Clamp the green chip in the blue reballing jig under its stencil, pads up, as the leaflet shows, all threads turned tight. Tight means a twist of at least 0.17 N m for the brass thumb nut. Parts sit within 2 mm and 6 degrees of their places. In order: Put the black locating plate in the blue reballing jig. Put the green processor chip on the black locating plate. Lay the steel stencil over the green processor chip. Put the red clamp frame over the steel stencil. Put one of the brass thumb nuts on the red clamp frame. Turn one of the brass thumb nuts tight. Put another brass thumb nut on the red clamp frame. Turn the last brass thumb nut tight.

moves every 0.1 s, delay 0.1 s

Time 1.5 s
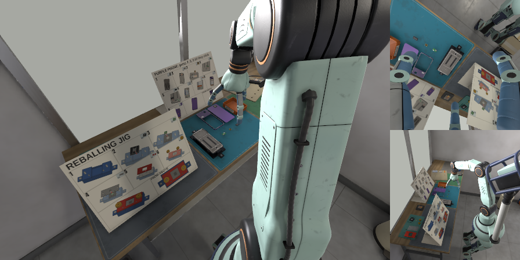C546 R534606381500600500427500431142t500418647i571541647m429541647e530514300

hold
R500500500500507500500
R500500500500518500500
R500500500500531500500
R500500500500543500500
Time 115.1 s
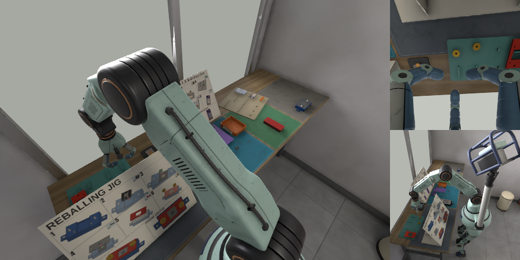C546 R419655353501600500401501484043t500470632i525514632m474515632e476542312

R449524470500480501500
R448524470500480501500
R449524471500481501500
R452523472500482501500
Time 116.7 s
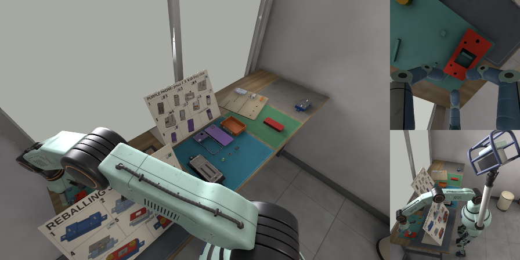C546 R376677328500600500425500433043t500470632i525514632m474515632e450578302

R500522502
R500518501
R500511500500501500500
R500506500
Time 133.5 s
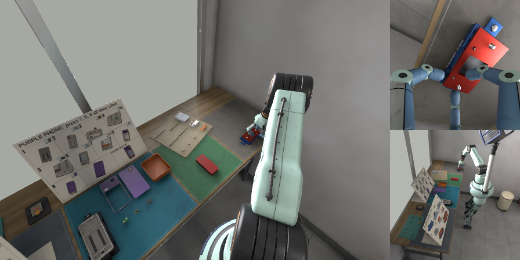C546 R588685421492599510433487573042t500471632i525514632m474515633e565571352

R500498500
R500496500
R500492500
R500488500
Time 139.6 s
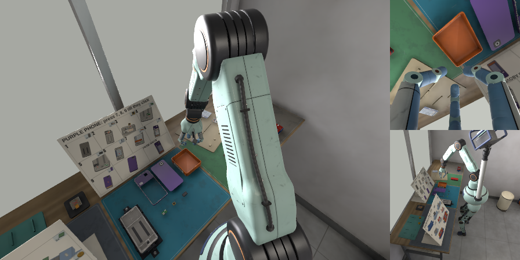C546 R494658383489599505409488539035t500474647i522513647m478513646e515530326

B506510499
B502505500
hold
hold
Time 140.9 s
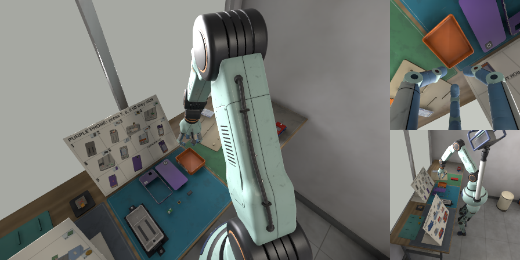C546 R490658380489599505408488537035t500474647i522513647m477513646e512529325

R460501471500494499500
R452502464500492499500
R446502460500490498500
R446502460500490498500
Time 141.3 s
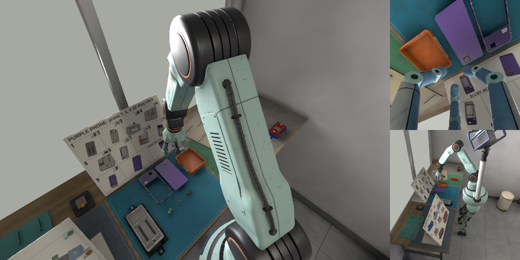C546 R470659366491600504404490526035t500474647i522513647m477513646e502528318

R445502459500490499500
R446502460500491499500
R446502460500491499500
R445503459500491499500
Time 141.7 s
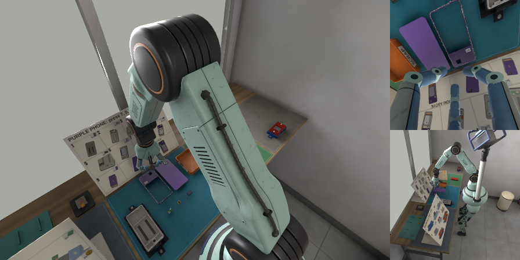C546 R446660348493600504401493512036t500474647i522513647m477513646e490529310

R446503460499491499500
R445502459499491499500
R445503459499492499500
R445503460499493499500
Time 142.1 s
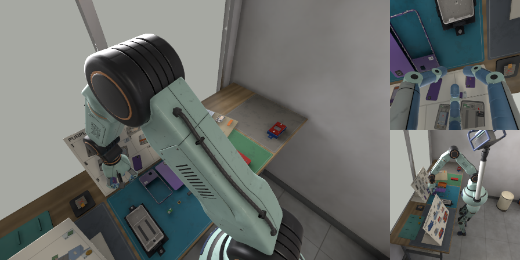C546 R426661332495600503400495500036t500474647i522513647m477513646e480533304

R446502460499494500500
R447502460499495500500
R445503459499495499500
R446504461499495499500
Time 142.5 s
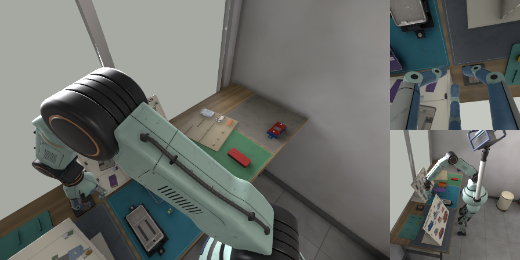C546 R402662314497600502400498491036t500474647i522513647m477513646e467541295

R446506460499496500500
R447510461499497500500
R447514461499498499500
R452517465
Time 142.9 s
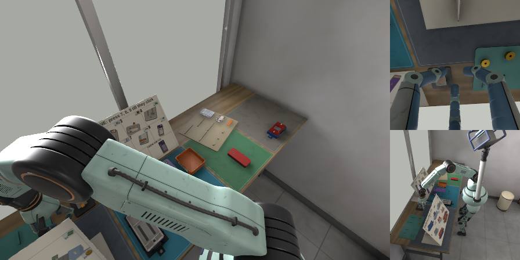C546 R379665297500600501401500486036t500474647i522513647m477513646e454556286

R459518470500499500500
R470515478
R482510487
R492504494
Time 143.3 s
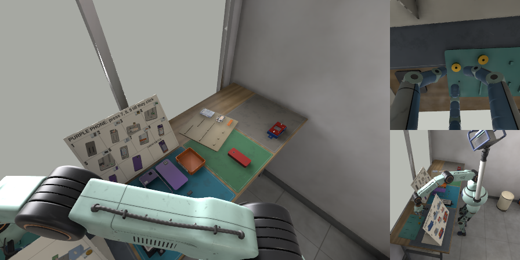C546 R363672285501600501401501485036t500474647i522513647m477513646e444578279

R497501498
hold
hold
R500505502
R501511504499500500500
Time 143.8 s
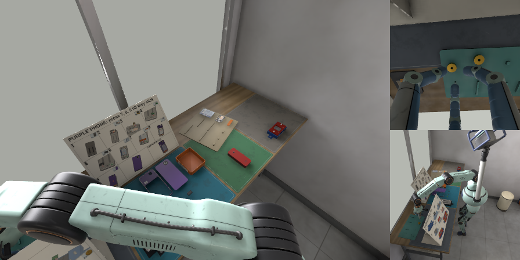C546 R361672284500600500401500485036t500474647i522513647m477513646e443582278

R501517506
R501520506
R500520504500499500500
R500517502
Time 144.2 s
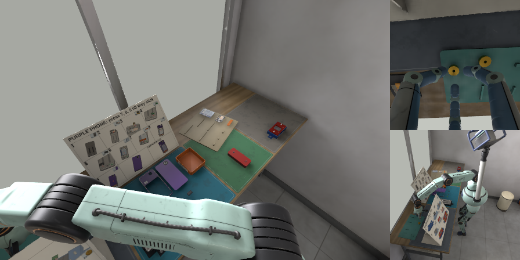C546 R362679286500600500401500485036t500474647i522513647m477513646e442586279

R500512501500500500500
R500507501
R500504500
hold
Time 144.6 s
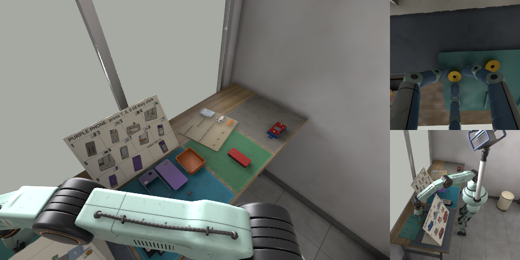C546 R362684287501600499401501484036t500474647i522513647m477513646e442590280

hold
hold
Rt500506500i495498500m504498500
hold
Rt500506500i495498500m504498500
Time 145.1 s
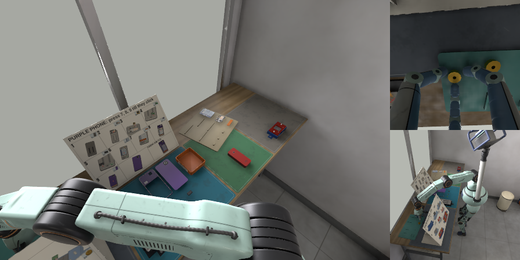C546 R362685287501600500401500484032t500477647i521512647m479512647e442591279

Rt500506500i495497500m504498500
Rt500506500i496497500m504498500
Rt500506500i495497500m504498500
Rt500500499i500499499m504497500
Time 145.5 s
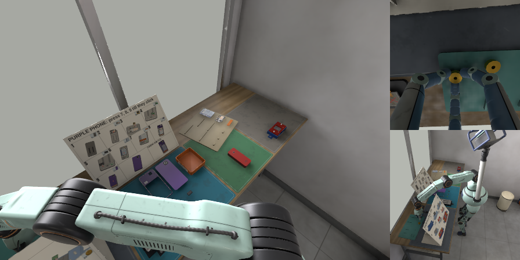C546 R362685287501600500401500484021t500483648i516510647m483510647e442591279

Rt500506497i494496496m505497497
Rt500510495i488493493m511494494
Rt500513494i485492492m512493492
R500499500t500510496i488493495m510494495
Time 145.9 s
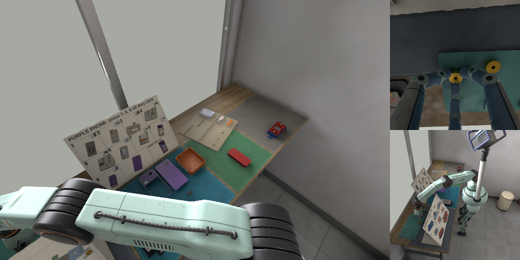C546 R362685287501600500401500484019t500484647i516510646m484509646e442591279

R500498500t500509496
R500495500m509495496
R500490500i488492494
R500485500
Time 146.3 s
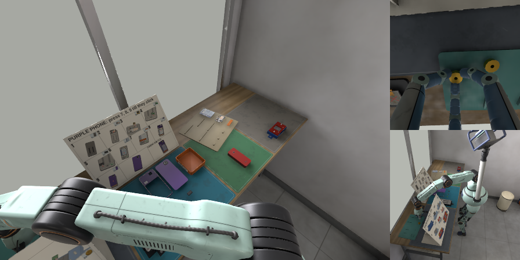C546 R362683287501600500401500484019t500484647i516510647m484509646e442590279

R500480500
R501481500
R501485500
R500490500
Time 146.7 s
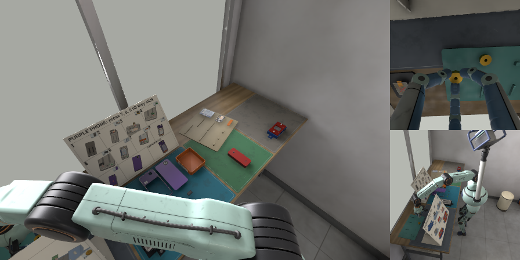C546 R362676287500600500401500484019t500484647i516510647m484509646e443584279

hold
hold
hold
R504493503500499500500
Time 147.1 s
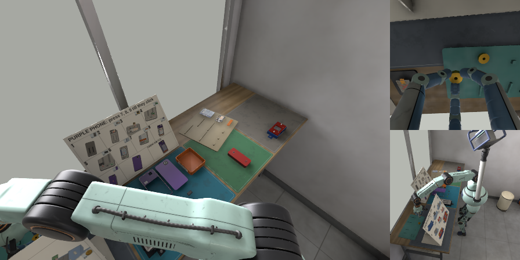C546 R362674287500600500401500484019t500484647i516510647m484509646e443583279

R508484507500497500500
R515471511500494500500i487491493m510495495
R522460514500491499500
R528450518500489499500t500510496m511494495
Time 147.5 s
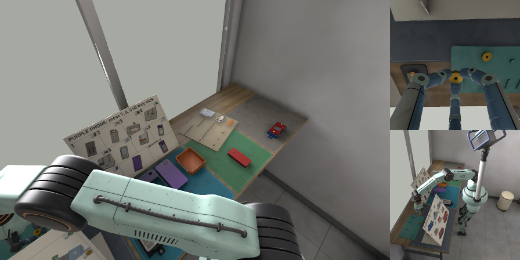C546 R367665290500600500403500477019t500484647i516509647m485509646e446573281

R531448520500488499500t500511495i485491492m512493494
R536448520500488499500t500512494i483490490m513492493
R540456519500489499500
R545468522500490499500
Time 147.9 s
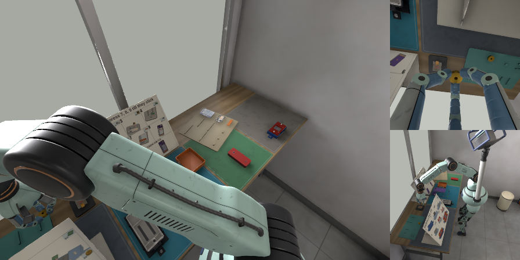C546 R381643298500600500408500461018t500485647i516509647m485509646e458549285

R551480525499491499500i484490491
R556490529499493498500
R560496531500494498500
R560500531500494499500
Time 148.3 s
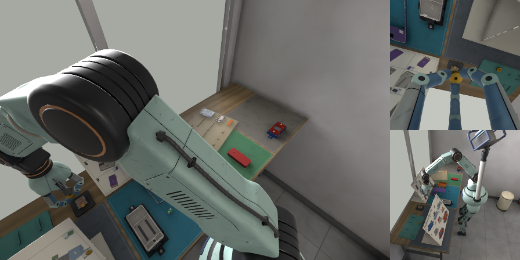C546 R404636310501600499413500450018t500485646i515510647m485509646e474532289

R560502532500495499500
R560505532500496499500
R558506531500497498500
R558508531500498498500
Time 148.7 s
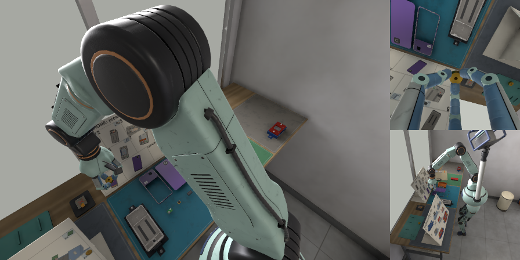C546 R430638324501600499417500444018t500485646i515510647m485509646e489522293

R557509531500498499500
R559509532i484489491m514494493
R559509532501500499500
R557509531501502498500
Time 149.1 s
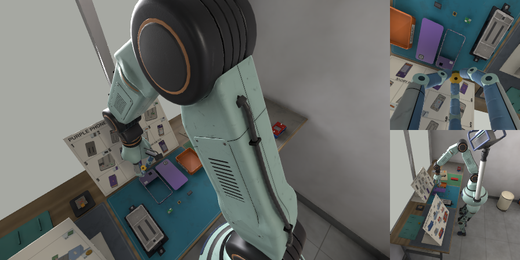C546 R458642339501600499418500442018t500485646i516509647m485509646e502518299

R559509532
R559509533500502499500
R558509532500503499500
R558510532501503499500
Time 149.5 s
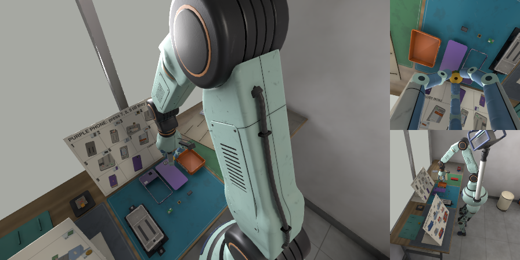C546 R481645351502600498417500444018t500485646i516509647m485510646e509517303

R559510532501503499500
R559509532
R558509532500502498500
R559510533501502498500
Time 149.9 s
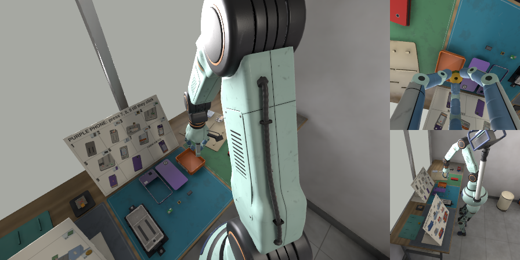C546 R509650366502600498415501448018t500485646i516509647m485510646e519520314

R559510533
R559509532
R558509532
R558510533500499499500
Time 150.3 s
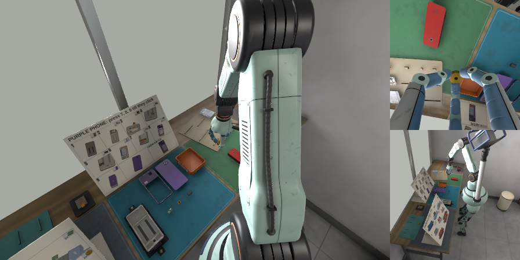C546 R535654380502600499414501448018t500485646i516509647m485510646e530526325

R558510533500498499500
R559510533500497498500t501511495i483490490m513492493
R560510533501496498500
R560510533501495499500
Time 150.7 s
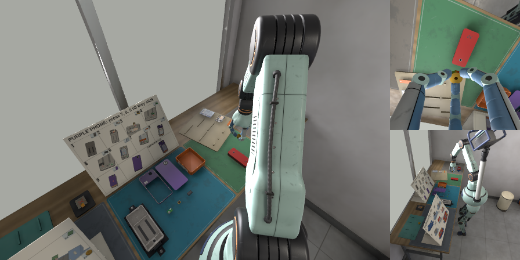C546 R557657392503600498416502445018t500485646i516509647m485510646e539532332

R560510533500494499500
R558511532500493499500
R558512532500493499500
R556514531501493499500
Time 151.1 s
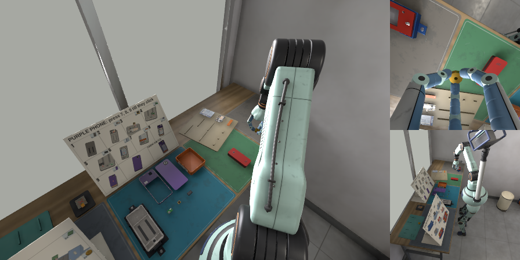C546 R582662406503600498422501438018t500485647i516509647m485509646e553545342

R555518530501492499500
R550520528500492499500
R545521525500492499500
R533517518501494499500
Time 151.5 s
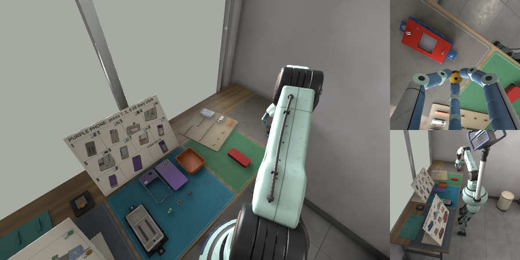C546 R605669418504600498430501429018t500485647i516509647m485509646e567565349

R519510511501496499500
R508504506
hold
hold
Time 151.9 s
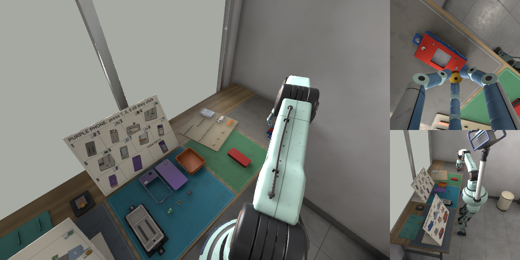C546 R613673422505600498433502425018t500485647i516509647m485509646e573579351

hold
R500503500
R501507500500500501500
R501510499
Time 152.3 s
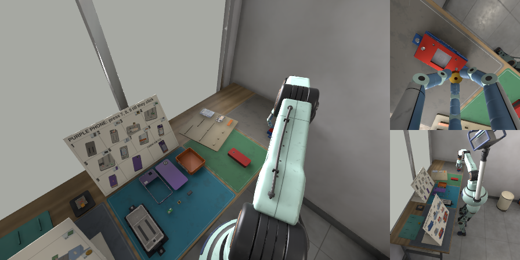C546 R613674422505600498433502425018t500485647i516509647m485509646e573580352

R501510499
R500509499
R500507500
R500505500t501511495i483490490m513494494
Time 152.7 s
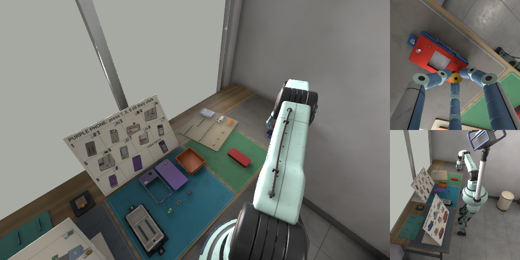C546 R613678422504600498433501425018t500485647i516509647m485509646e574582352

R500503500
hold
hold
R501501500500509500500t501510495i484491491m511494495
R501501500500520500500t501509496i485491492m509495496
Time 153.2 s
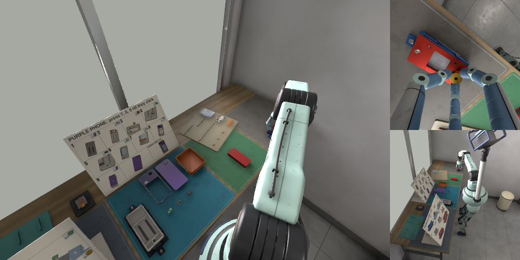C546 R613679422504600499432502427018t500485647i516509647m485509646e574583352

R501502500500535500500t501508496i486492492
R501502499500550500500t501508497i487492493
R501501499500557500500t501508497m508495497
R500501499500558500500t501508497
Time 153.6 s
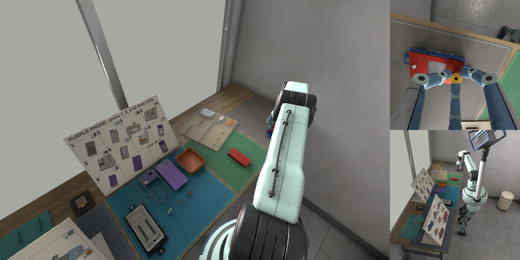C546 R613679422503600497406502467019t500485646i516509647m485510646e574585352

R500502499500559500500
R500502498500559500500t501507497i487494494m507496497
R499501499500559500500t501507497i488494494m506497497
R499501499500559500500t501506497i489494495
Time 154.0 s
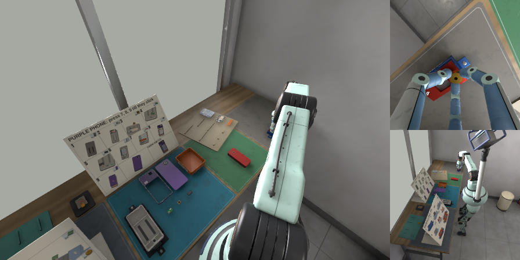C546 R613679421499600497420501560019t500484647i516509647m484510646e576587352

R499502499500558500500t501506497i490494495m505497497
R498501499500558500500t501506497
R498501500500559500500t501507497i488494494m507496497
R498501500500559500500t501509496i486492492m511495495
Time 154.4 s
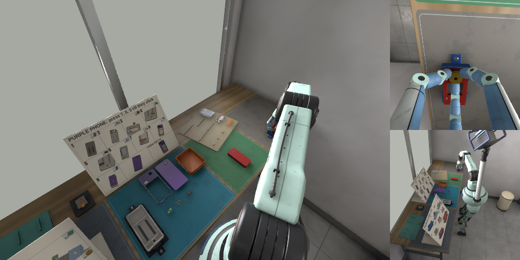C546 R613679421497600498484501599019t500484647i516509646m484510646e576585351

R498501500501557500500t501511495i485491491m512494494
R498501501501557500500t501511495m513494494
R499501501500557500500t501511495i485490491
R499501501500558500500t501511495i484490491m514493494
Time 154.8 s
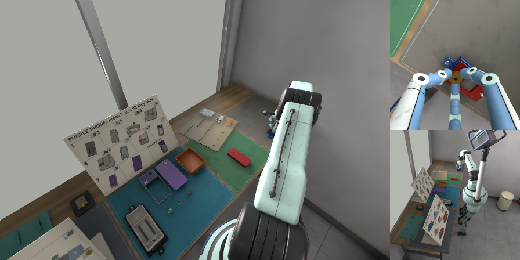C546 R613679421497600502566501575019t500485646i515510646m484509646e576582351

R499501502501558500500t501511495
R499500502501558500500t501511495
R499500502501558500500
R500501502500557500500i485490492m513494494
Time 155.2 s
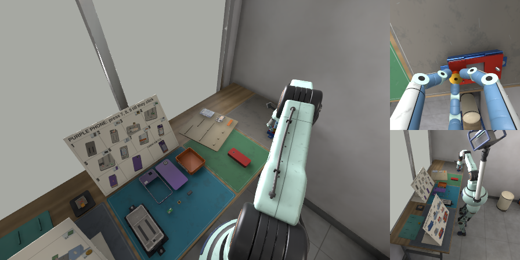C546 R613679422499600504600501497018t500485646i515510646m484509646e575580351

R500501502500557500500t501510496
R500500502500558500500
R501500502500558499500t501509496i486491492m511494495
R501501501500558499500t501508496i486491492m510494495
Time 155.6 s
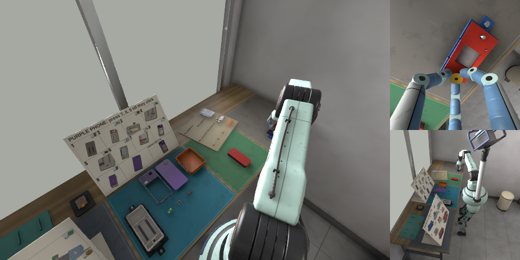C546 R613679422502600503553501415018t500485647i516510647m485510646e574580351

R501500501501557499500t501507496i487492493m508494496
R501500501501553500500t501506497i488493494m507495497
R501501500500535500500t501506497
Rt501508497i486492493m509494496
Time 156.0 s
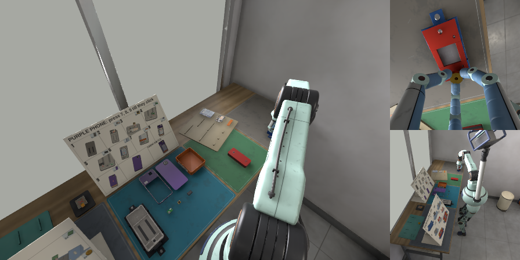C546 R613679422504600501482501402019t500485646i516510647m485510646e574581352

Rt501508496i485492492m510494495
Rt501509496
Rt501506497i489494494m507496496
R500499500500500503500t500502499i496498498m503499499
R500498499501498505500t500499500i501500500m499501500
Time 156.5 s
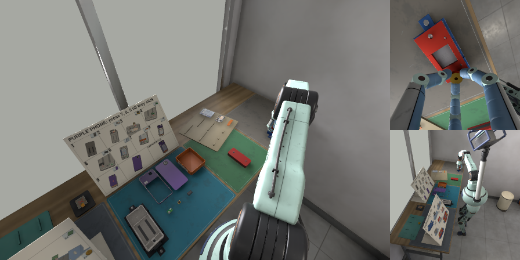C546 R613679422504600500472501404019t500485646i516510647m485510646e574582352

R500498499501494503500t500497500i503502500m497502500
R500499499500486501500t500495500i504503500m495503500
R500500499500470500500t500491500i506504500m493504500
R500500500500454500500i504502500m496501501
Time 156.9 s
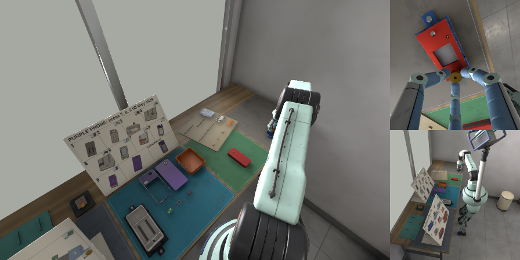C546 R613678422499600501482501402025t500481647i518511647m482511646e575582351

R500499500500447500500t500496500
R500500500499445500500
R500500500500445500500
R500500500500445501500
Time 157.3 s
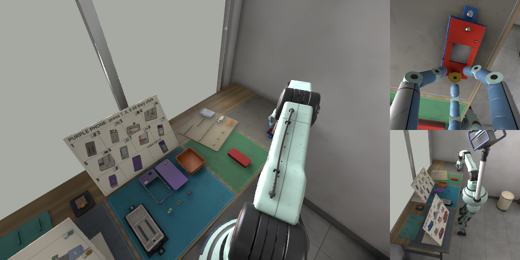C546 R613678422500600500563500422035t500474647i522513647m478513647e575583351

R500500500500446501500
R500500500500445500500
R500500500500445500500
R500500501500444500500
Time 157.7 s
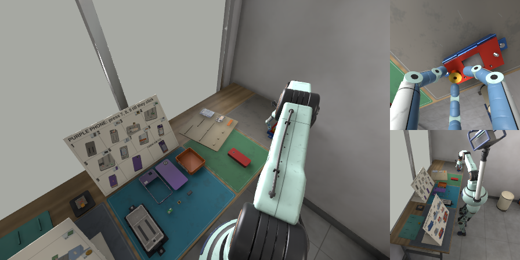C546 R613678422499600499598501482035t500475647i522513647m478513647e575583351

R500500500500445500500
R500500500500445500500
R500500500499446500500
R500500500499445500500
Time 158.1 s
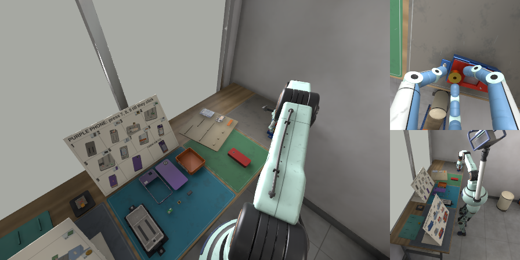C546 R613678422500600499579500561035t500475647i522513647m478513647e575583351

R500500500500444500500
R500500500500445500500
R500500500500444500500
R500500500500446500500
